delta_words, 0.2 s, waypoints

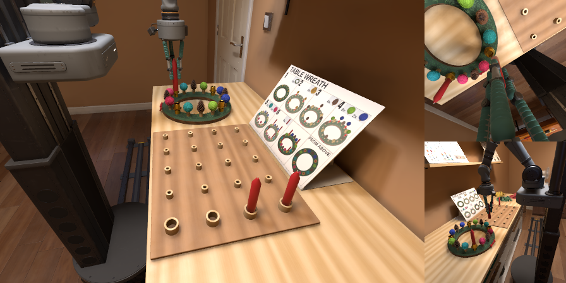R -150 246 846, 0 100 -1, 37 -1 -93, 21. Base. Camera 457, 2 56 83, 100 -3 0

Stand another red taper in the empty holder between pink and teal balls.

R left 3 down 39 away 12 tipaway 0 close 4 B500500500
